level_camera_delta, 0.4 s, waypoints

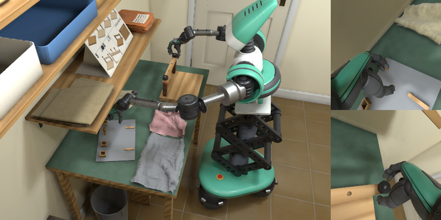R 64 1114 1755, -2 100 -1, -66 -1 75, 50, tips 15 14 124, 24 79 126, 6 79 125, -10 40 66, -21 39 59. L -273 1220 1254, 0 100 0, 87 0 -49, 47, tips 15 -16 125, 23 -77 125, 6 -78 125, -10 -40 66, -21 -39 60. Base. Camera 1286, 0 67 74, 100 0 0

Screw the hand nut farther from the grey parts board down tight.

R501499500500451500501t500499500i500500500m500500500l500500500 L500500500500500500501t500500500m500500500r500500500l500500500 B500500500
